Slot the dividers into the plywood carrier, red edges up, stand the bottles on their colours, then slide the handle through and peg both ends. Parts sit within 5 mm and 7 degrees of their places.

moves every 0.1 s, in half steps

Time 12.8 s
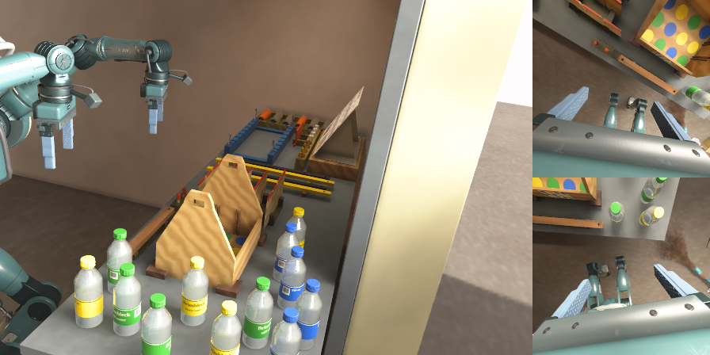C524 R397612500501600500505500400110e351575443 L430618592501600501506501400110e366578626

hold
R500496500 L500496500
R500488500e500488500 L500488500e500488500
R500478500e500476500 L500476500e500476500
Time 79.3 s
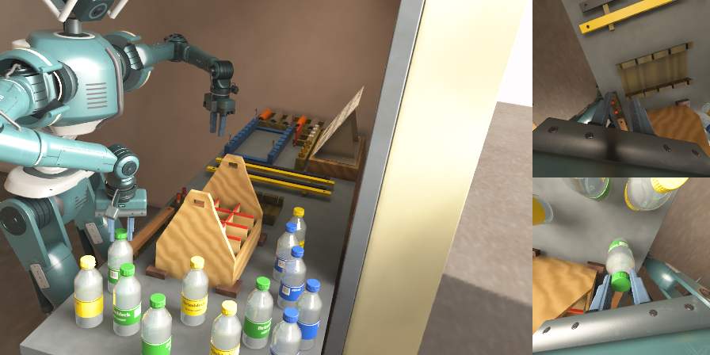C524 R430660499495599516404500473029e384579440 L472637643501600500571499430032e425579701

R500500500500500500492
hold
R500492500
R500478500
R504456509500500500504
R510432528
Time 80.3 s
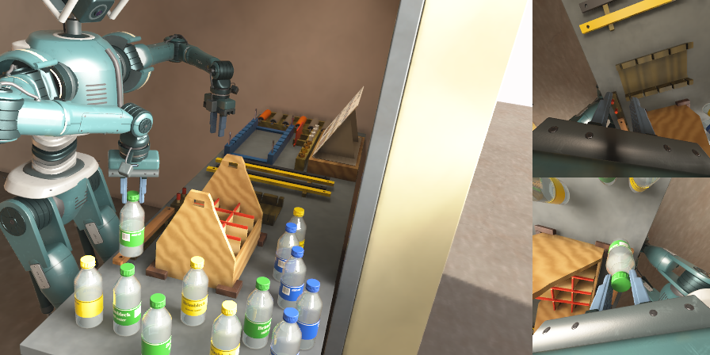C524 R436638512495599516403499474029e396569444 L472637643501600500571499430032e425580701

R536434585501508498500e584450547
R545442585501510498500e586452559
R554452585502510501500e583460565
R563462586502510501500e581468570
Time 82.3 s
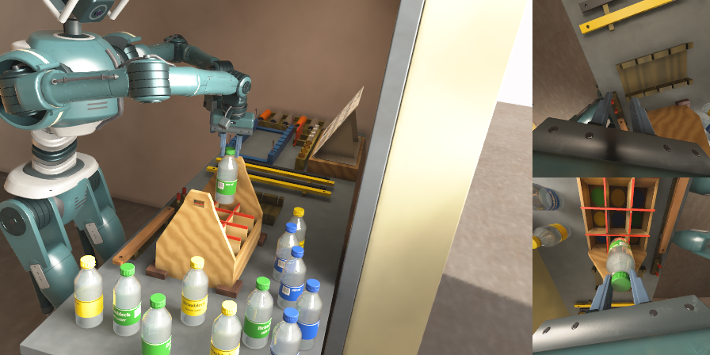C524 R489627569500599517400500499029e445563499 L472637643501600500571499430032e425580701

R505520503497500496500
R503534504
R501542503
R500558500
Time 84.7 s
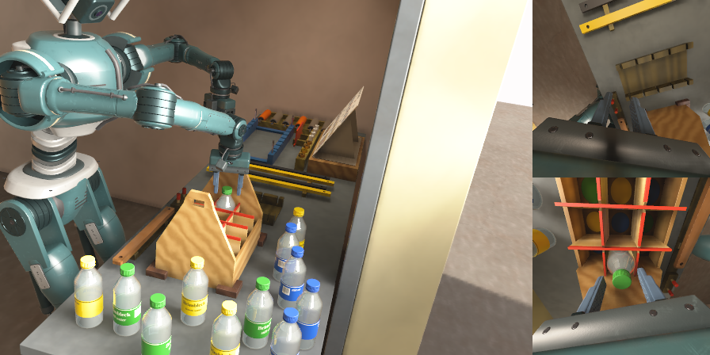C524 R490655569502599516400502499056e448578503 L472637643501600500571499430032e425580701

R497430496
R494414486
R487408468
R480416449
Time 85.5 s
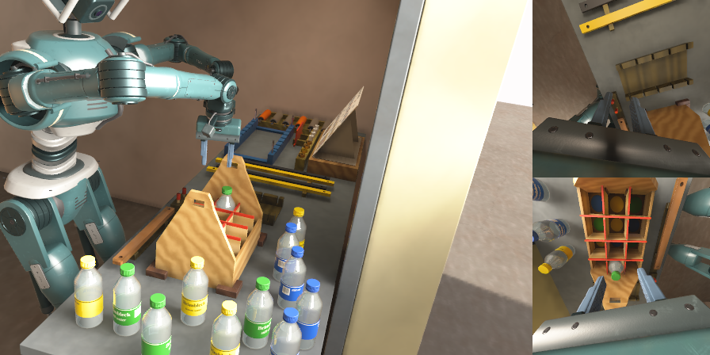C524 R480626547502599516400502499056e437559481 L472637643501600500571499430032e425580701

R454484403493500501500
R450492406492500502500
R448500407492500502500e438492433
R443506406493500501500
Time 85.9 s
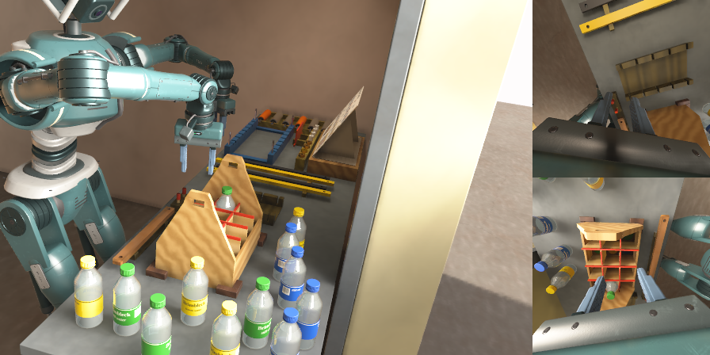C524 R471624529501599512400501499056e424557464 L472637643501600500571499430032e425580701

R440512409493500501500
R439516414492500502500
R439522415492500502500
R438524417491500500500e418518450
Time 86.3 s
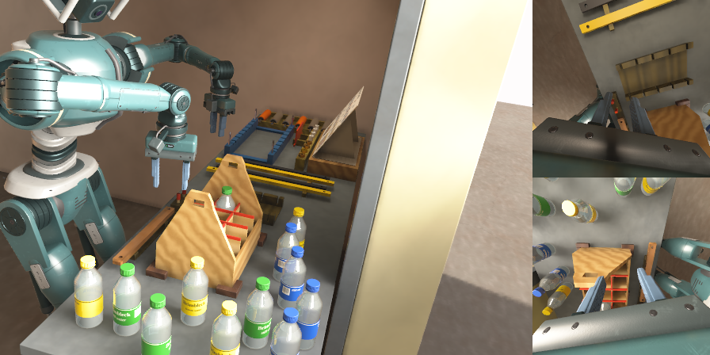C524 R457628510501600507400501499056e408560451 L472637643501600500571499430032e425580701

R435528418491500500500e416520458
R434530420493500501500e411530462
R436532421493500501500e407536466
R436536421495500502500
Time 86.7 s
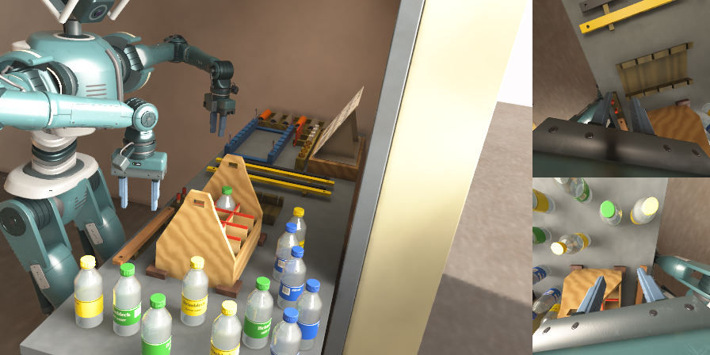C524 R441635490501600501400501499056e387567442 L472637643501600500571499430032e425580701

R435538422495500502500
R436540425
R441542428
R446544435
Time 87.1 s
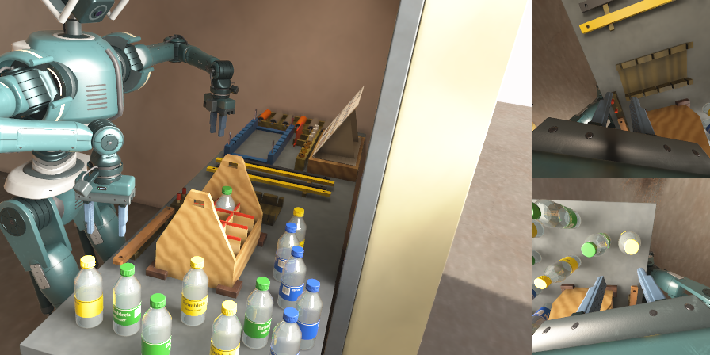C524 R427644474500600500400500499056e364579439 L472637643501600500571499430032e425580701

R457542448
R471534462
R483526477
R493516487
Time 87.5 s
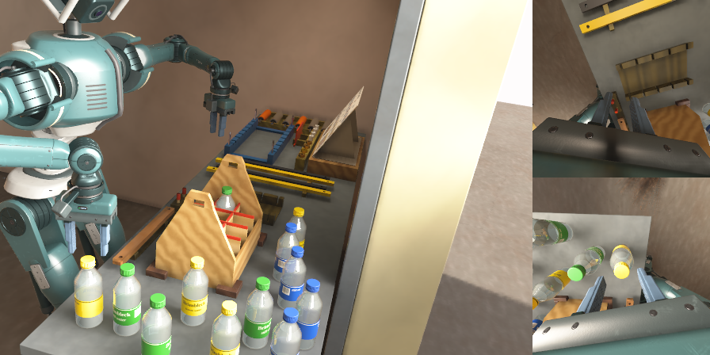C524 R422651467500600500400500499056e352585441 L472637643501600500571499430032e425580701

hold
hold
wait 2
R500518500
R499536502
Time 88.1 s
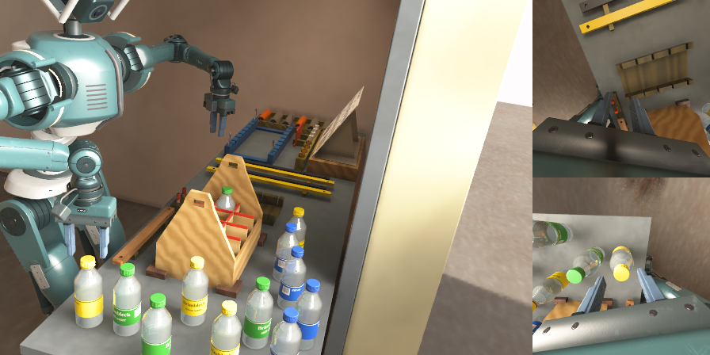C524 R422653467500600499400500499056e352585441 L472637643501600500571499430032e425580701

R499542502
R500538500
R500522500
hold
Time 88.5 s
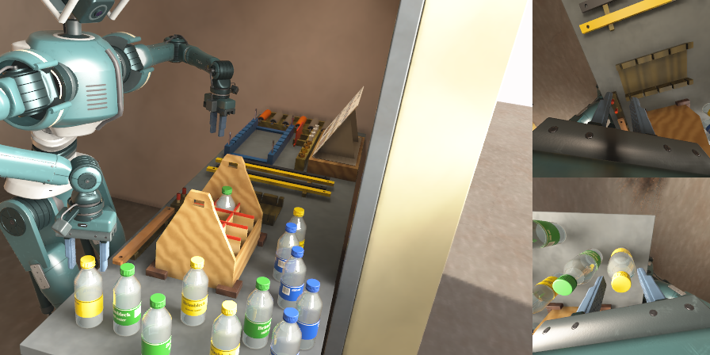C524 R421660467500600499400500499056e354584441 L472637643501600500571499430032e425580701

R500500500
hold
R500500500500500500468
hold
hold
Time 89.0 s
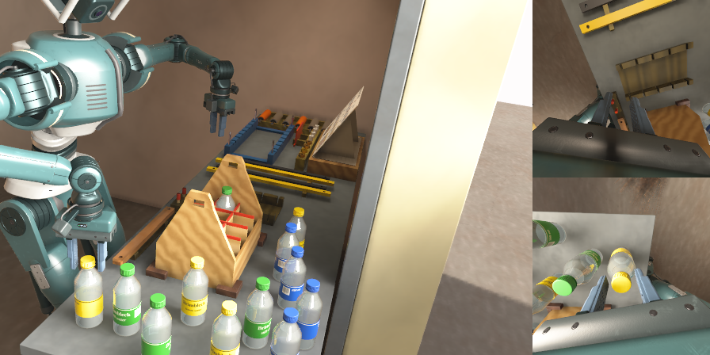C524 R421661467500600499400500499042e354584441 L472637643501600500571499430032e425580701

hold
hold
hold
R500498500
R500486500500500500493
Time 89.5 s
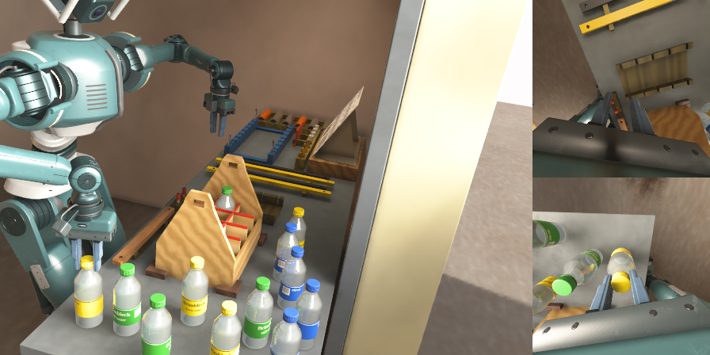C524 R421660467500600499400500499029e354584441 L472637643501600500571499430032e425580701

R503472504500502500500
R513452523500504500504
R525436543500508500500
R534424559500510500500
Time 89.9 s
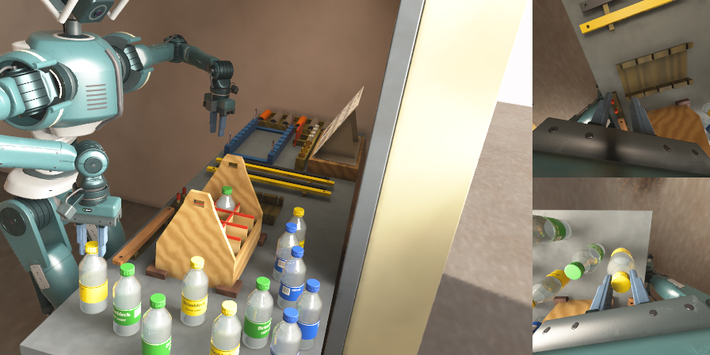C524 R424651471500600499400500502029e358583440 L472637643501600500571499430032e425580701

R538422565500512500500
R536422569500512500500
R538424570500512500500
R539426571501512498500
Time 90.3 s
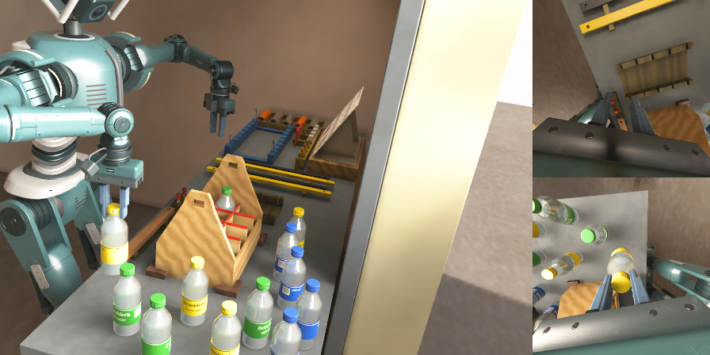C524 R432634486499600499401499511029e375574439 L472637643501600500571499430032e425580701

R538430573501512498500
R539434575500512500500
R542436579500512500500
R543444582501512498500
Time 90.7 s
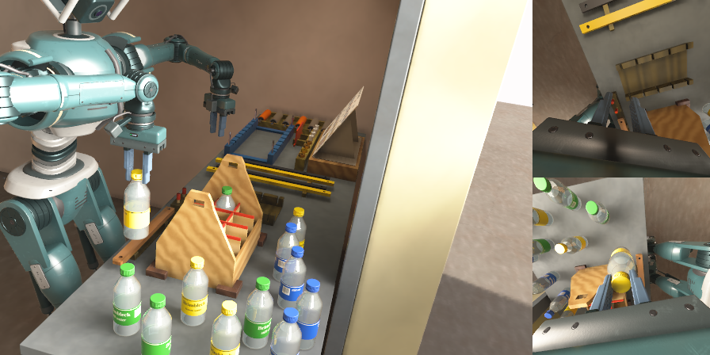C524 R441620502499600499402499520029e394562445 L472637643501600500571499430032e425580701

R543452586499512497500
R544460591500512500500
R545470594500512500500
R544484596501512498500e579466573
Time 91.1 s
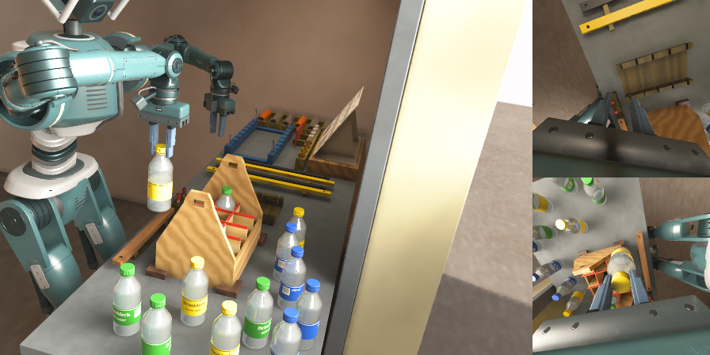C524 R451611522500600499404500529029e414553458 L472637643501600500571499430032e425580701

R544494596501510498500e575472581
R543506598500510500500e571482583
R541520597500512500500e567494588
R541528594501512498500e561504586
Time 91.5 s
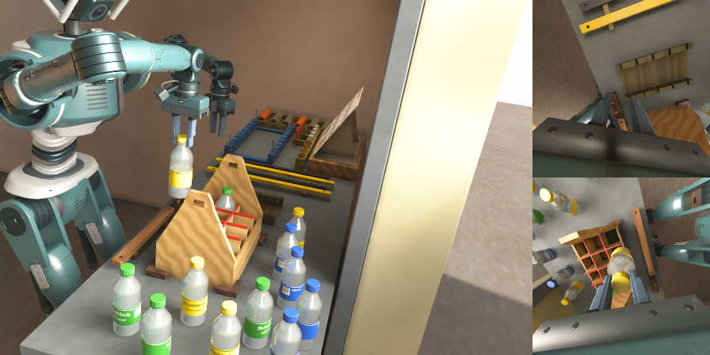C524 R459612541500600499407500536029e429549476 L472637643501600500571499430032e425580701

R540534591501512498500e556512586
R541538590500512500500e551518588
R539542584500512500500e543522586
R535538571501510498500
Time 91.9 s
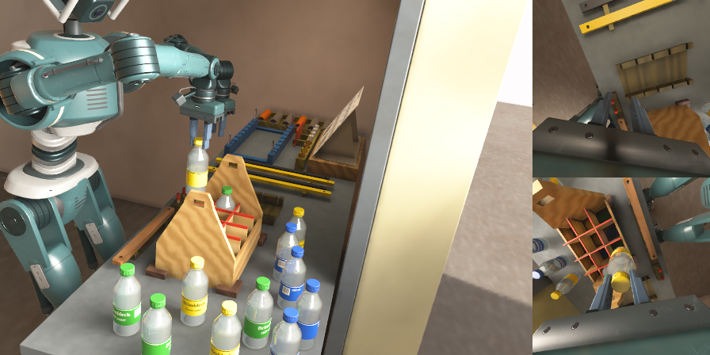C524 R469621563500600499411501546029e441552496 L472637643501600500571499430032e425580701

R527534555501508498500
R518526534
R510516519500502500500
R505506507
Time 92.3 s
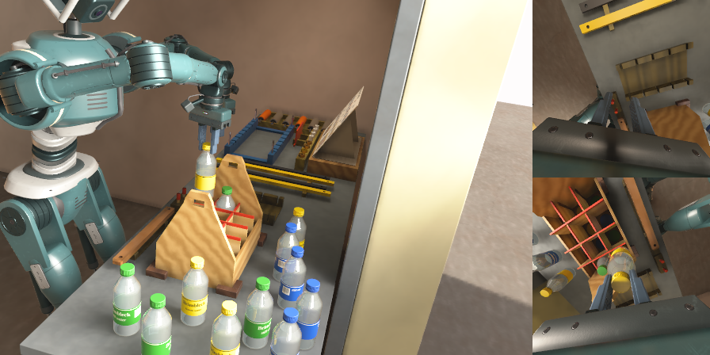C524 R473627572500600499413501549029e444556505 L472637643501600500571499430032e425580701

hold
hold
hold
hold
R503508504
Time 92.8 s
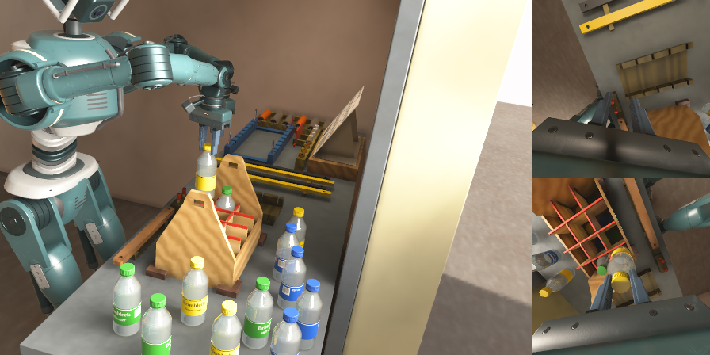C524 R473627572501600499413501549029e444557505 L472637643501600500571499430032e425580701

R502520508498500499500
R501532507
R501542503
R500558500
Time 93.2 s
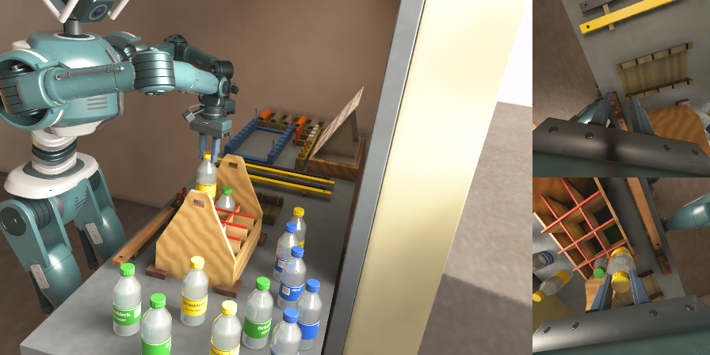C524 R474636573501600498413502549029e446560507 L472637643501600500571499430032e425580701

R498572499
R498576499
R500574500
R500560500
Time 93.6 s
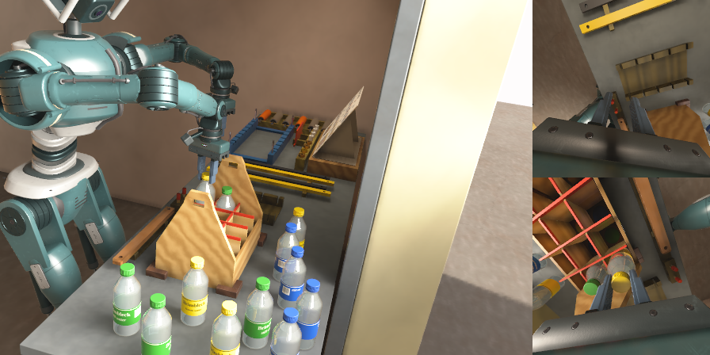C524 R474652573501600498413502549029e448569509 L472637643501600500571499430032e425580701

R499544502
R497530501
R498520499
R501508498
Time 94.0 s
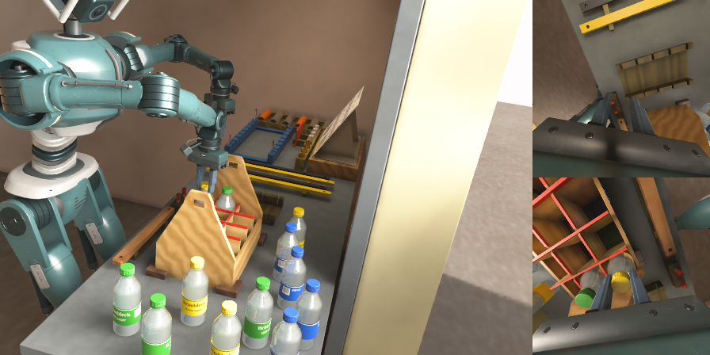C524 R473658573501600498413502549029e449573510 L472637643501600500571499430032e425580701

hold
R500504500
hold
R500506500500500500527
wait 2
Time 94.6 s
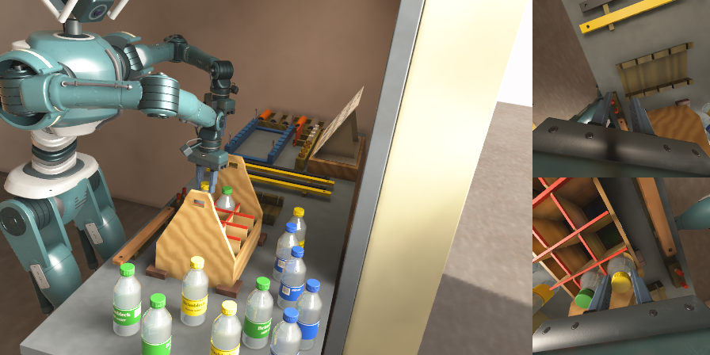C524 R473659573501600498413502549037e449574510 L472637643501600500571499430032e425580701

R500500500
hold
hold
R500498500
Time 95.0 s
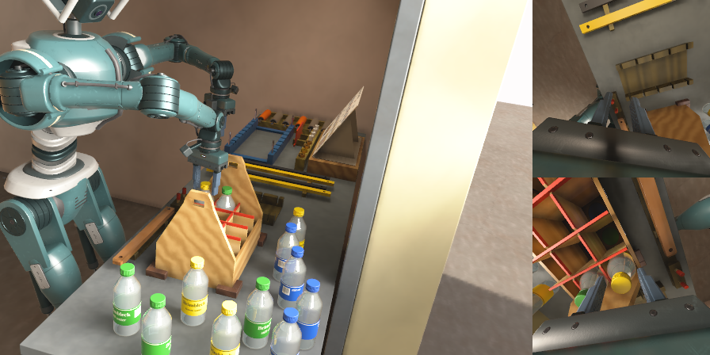C524 R473659573501600498413502549056e449574510 L472637643501600500571499430032e425580701

R501484498
R501466498
R498442492
R490426481e487446473
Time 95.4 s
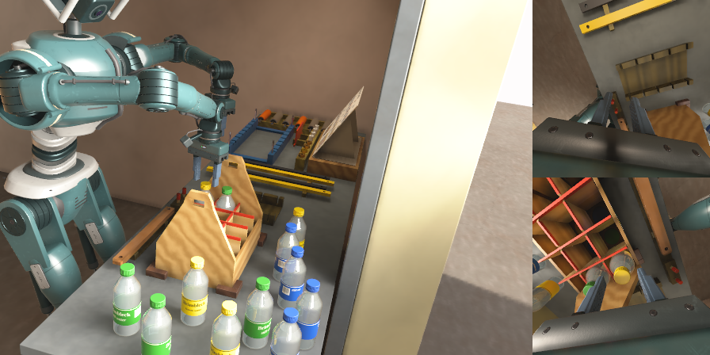C524 R473649572501600498413502549056e448569508 L472637643501600500571499430032e425580701

R477430454
R462446430500496500500
R456470413499488502500
R453490405499482502500
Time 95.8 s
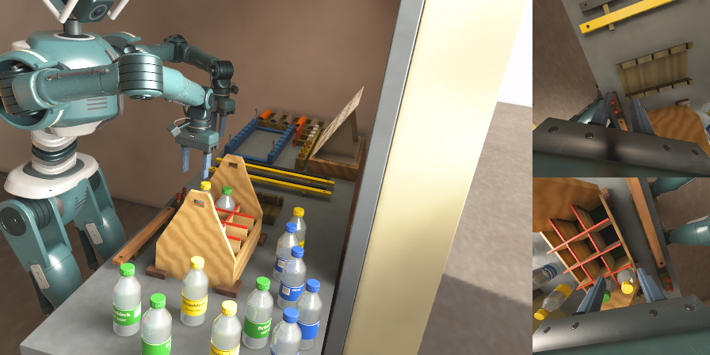C524 R465640556501600498410502544056e442559493 L472637643501600500571499430032e425580701

R452506402499478502500
R452512402500476500500
R455514401500476500500e445498412
R459512401499476502500
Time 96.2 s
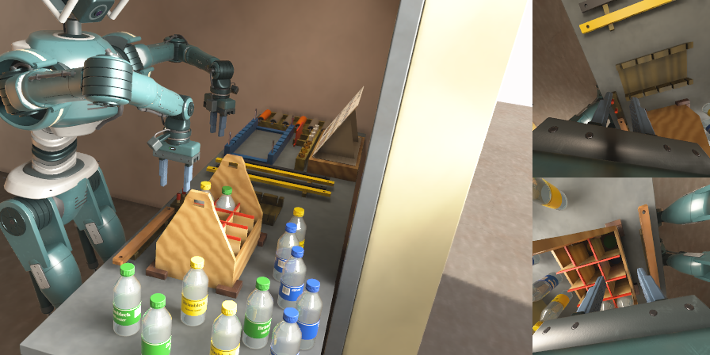C524 R456642538501600499405501530056e432559473 L472637643501600500571499430032e425580701

R465512400499478502500
R469514397500478500500
R472514395500476500500
R477512395499476502500e410514434
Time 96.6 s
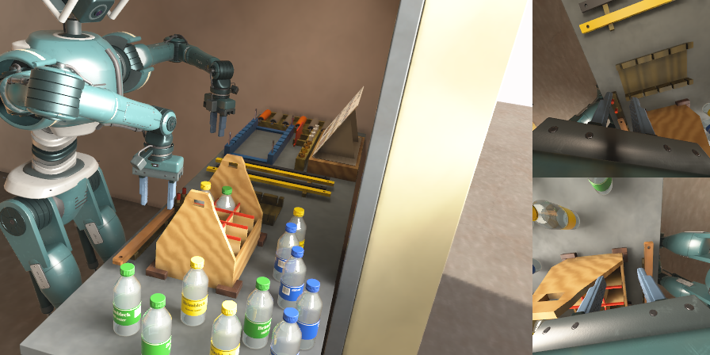C524 R449644515501600499401501513056e415562455 L472637643501600500571499430032e425580701

R481514395499476502500e411516446
R486514395500476500500e404534447
R489514392498478499500e405546454
R492514392497478501500
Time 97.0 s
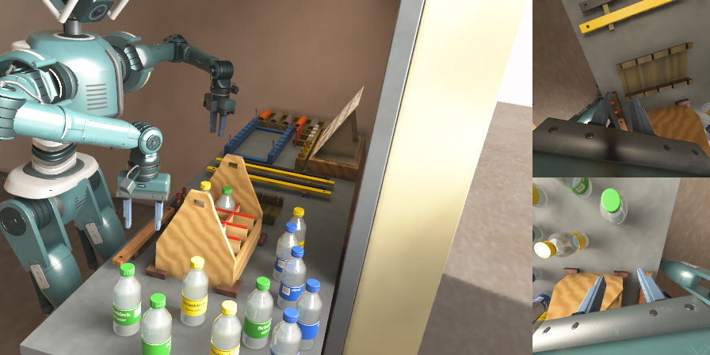C524 R445648489500600499400500493056e394569443 L472637643501600500571499430032e425580701

R495514393499476502500e422538477
R498514397500476500500e433534485
R498512410500480500500
R497510428498484499500
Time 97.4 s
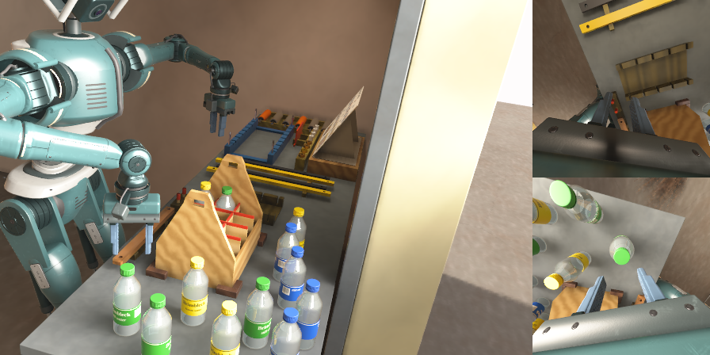C524 R444651469500600500403500478056e379575439 L472637643501600500571499430032e425580701

R498508452498488499500
R498504470
R500500487499498502500
R499500497
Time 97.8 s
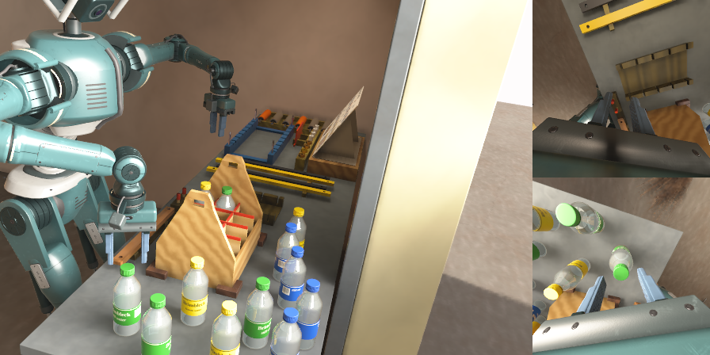C524 R443651463499600499404499473056e375577439 L472637643501600500571499430032e425580701

hold
hold
R500518500
R500536500
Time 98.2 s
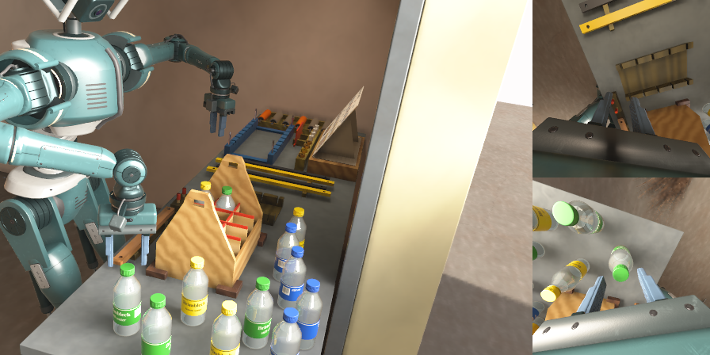C524 R443654463499600499404499473056e376577439 L472637643501600500571499430032e425580701

R502542501
R502538501
R500524500
hold
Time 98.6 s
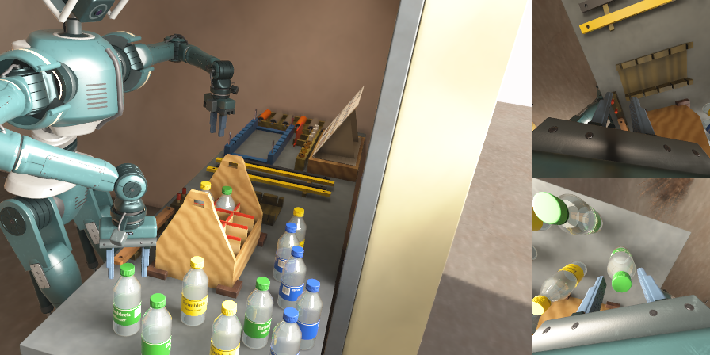C524 R443661463499600499404499473056e378578439 L472637643501600500571499430032e425580701

hold
hold
R500500500501500498469
hold
hold
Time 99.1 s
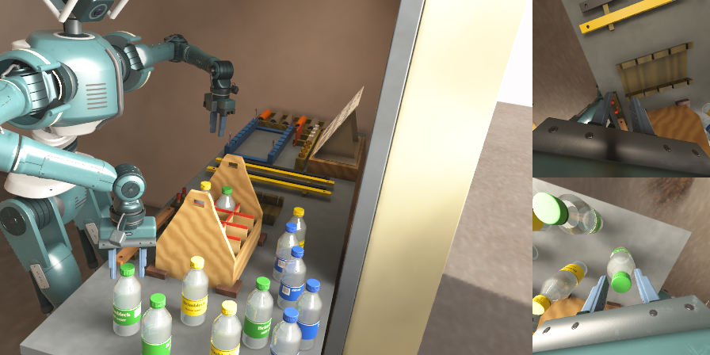C524 R443660463500600499404500473041e378578439 L472637643501600500571499430032e425580701

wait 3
R500500500500500500493
hold
hold
R500500500499500502504
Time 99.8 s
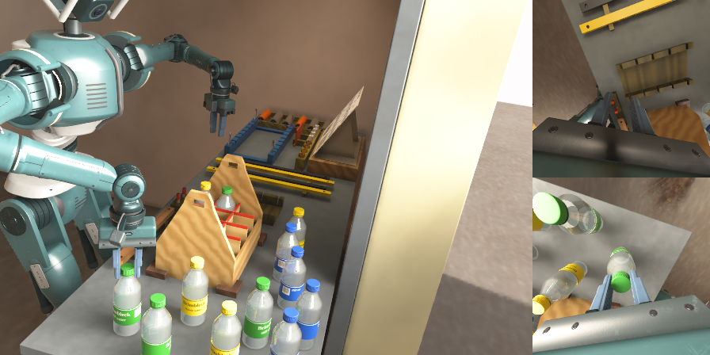C524 R443660463500600499404500473029e378578439 L472637643501600500571499430032e425580701

R500494500
R499482502
R497466519
R493456548
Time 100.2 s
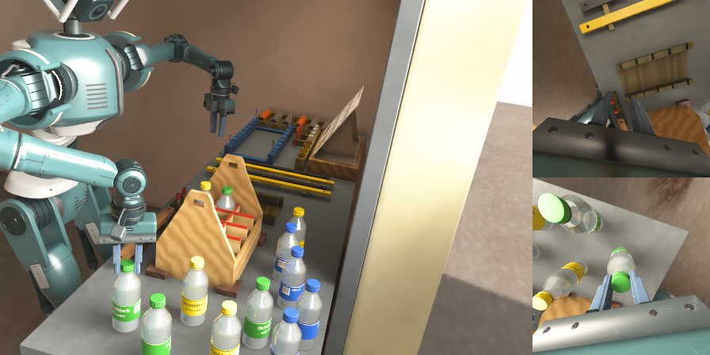C524 R443658464499600499404499473029e377578439 L472637643501600500571499430032e425580701

R488448573
R486444586
R484444589
R483444591
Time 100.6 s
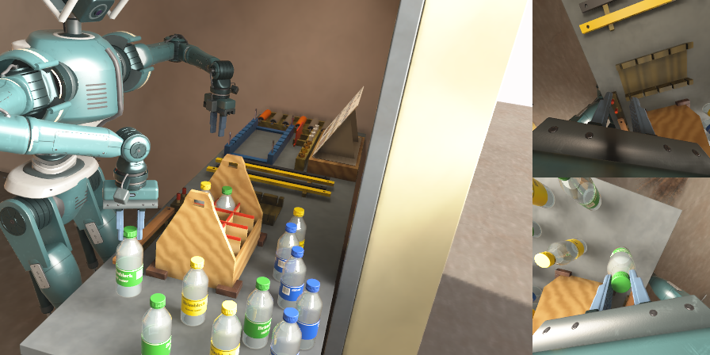C524 R440646482499600499404499474029e381575439 L472637643501600500571499430032e425580701

R485446592e550466513
R491446593e564460520
R497450596e575460526
R503454597e584454538
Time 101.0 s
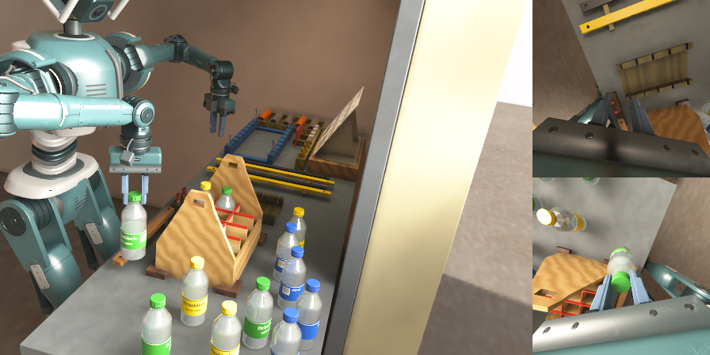C524 R438634502500600499404499474029e395567443 L472637643501600500571499430032e425580701

R512458597
R522462600
R532470598
R542478595e587470575
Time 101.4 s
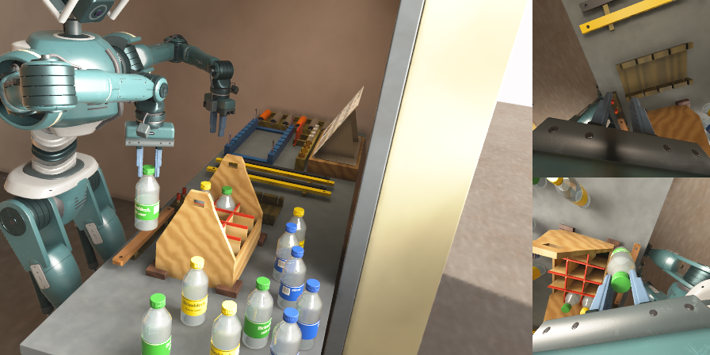C524 R443627524500600499403499474029e415558456 L472637643501600500571499430032e425580701

R553488592e580478579
R562494587e573490580
R568500581e565500578
R571504576e558504578
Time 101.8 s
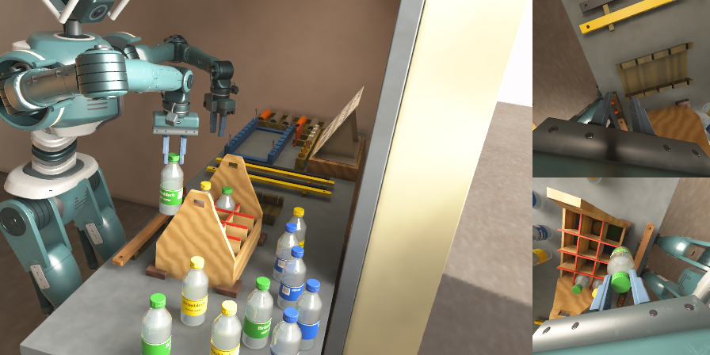C524 R455625543500600499403499474029e431556474 L472637643501600500571499430032e425580701

R565506569e547508573
R556506557e535508562
R541504542
R527502526
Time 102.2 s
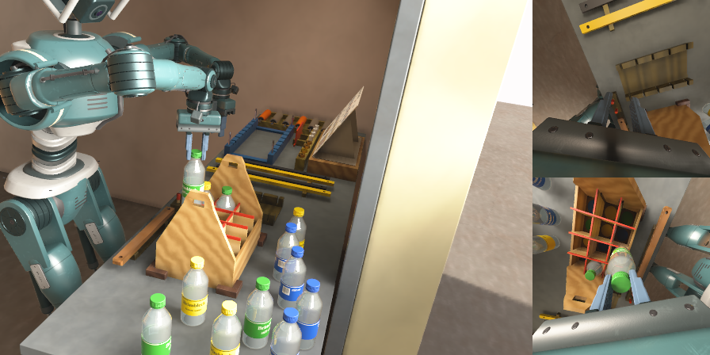C524 R467627556500600499403500474029e440557488 L472637643501600500571499430032e425580701

R516502513
R507500504501498498500
hold
hold
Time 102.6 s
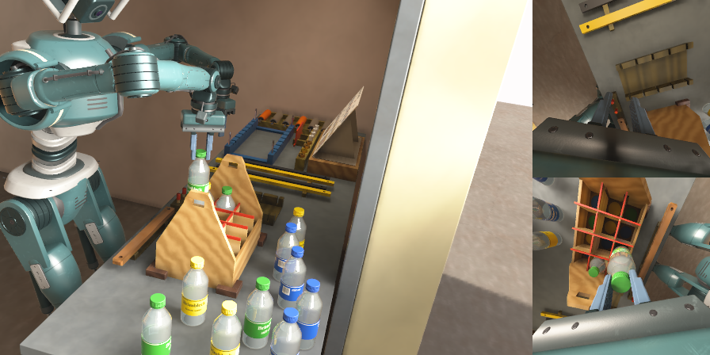C524 R469627557501600499404500473029e441558490 L472637643501600500571499430032e425580701

hold
R500508500
R499522497
R498534499
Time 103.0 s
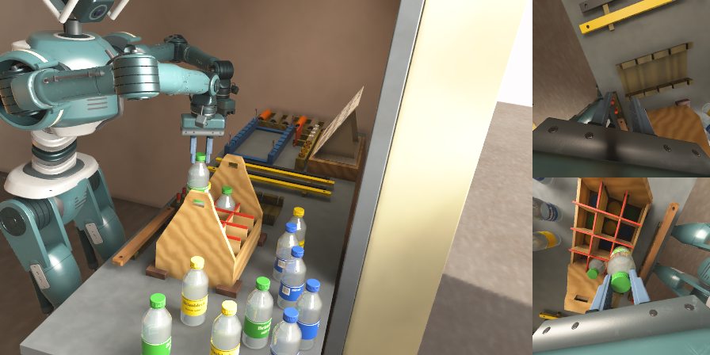C524 R469630557501600499404501473029e441559490 L472637643501600500571499430032e425580701

R500542500
R500558500
R500572500
R500576500
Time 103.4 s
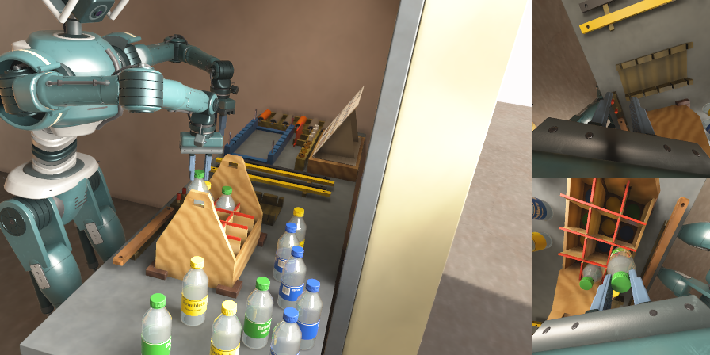C524 R469644557501600499404501473029e443566491 L472637643501600500571499430032e425580701

R500572500
R497560501
R497544501
R500530500
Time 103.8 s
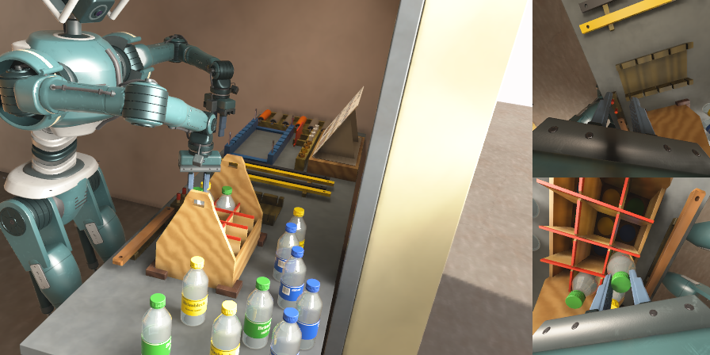C524 R469656557501600499404501473029e445573492 L472637643501600500571499430032e425580701

R500520500
R500508500
R500504500
hold
hold
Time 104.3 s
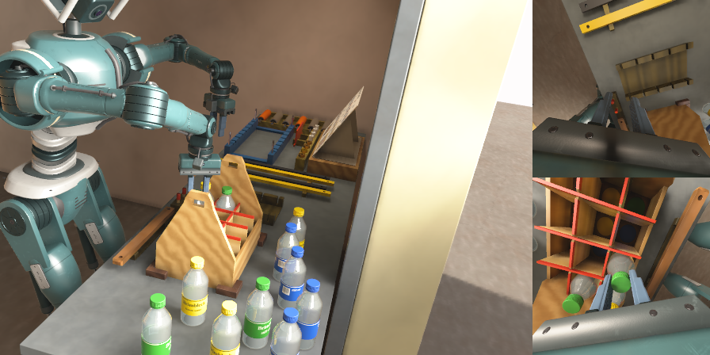C524 R469658557501600499404500473029e445575493 L472637643501600500571499430032e425580701

R500506500500500500527
hold
hold
hold
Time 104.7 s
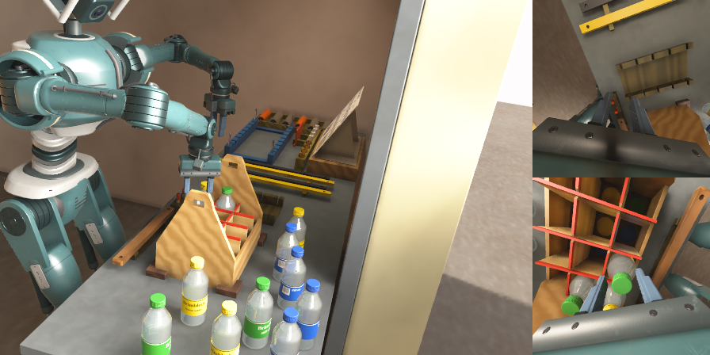C524 R469659557501600499404500473054e445575493 L472637643501600500571499430032e425580701

hold
hold
R500492500
R500478500
R501456498
